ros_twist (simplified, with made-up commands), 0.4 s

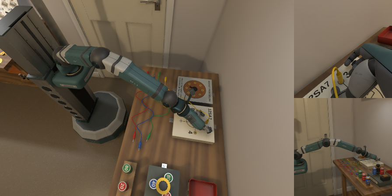R 885 -241 857, 68 34 -65, 43 -90 -3, 36, tips 15 12 114, 15 84 115, 7 43 72. Base. Camera 675 -560 1556, -13 50 -85, 98 17 -5

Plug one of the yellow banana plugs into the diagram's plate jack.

twist: {linear: {x: -0.100, y: 0.051, z: 0.124}, angular: {x: -0.34, y: 0.25, z: 0.29}}
gripper: {position: 0.039}
thumb: {thumb_x: 0.000, thumb_y: 0.000, thumb_z: 0.000}
index: {index_x: 0.001, index_y: -0.004, index_z: 0.000}
middle: {middle_x: 0.000, middle_y: 0.000, middle_z: 0.000}
cmd_vel: {linear: {x: 0.000, y: 0.000}, angular: {z: 0.000}}
